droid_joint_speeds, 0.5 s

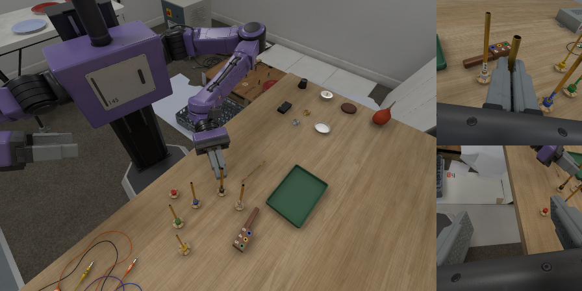R joints 141 97 65 128 122 83 -99, 361 -222 193, 11 88 -47, 90 11 41, 94. L joints 103 47 71 123 -5 61 79, 591 48 94, 91 -34 -24, -35 -94 0, 7. Torso joints 615. Camera 808 -123 572, -49 37 -79, 60 80 0

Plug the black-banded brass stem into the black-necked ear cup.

[0.00, 0.00, 0.00, -0.01, 0.00, 0.00, 0.00, 0.00, -0.05, -0.01, -0.02, -0.01, -0.08, 0.00, 0.04, 1.00, 0.000]
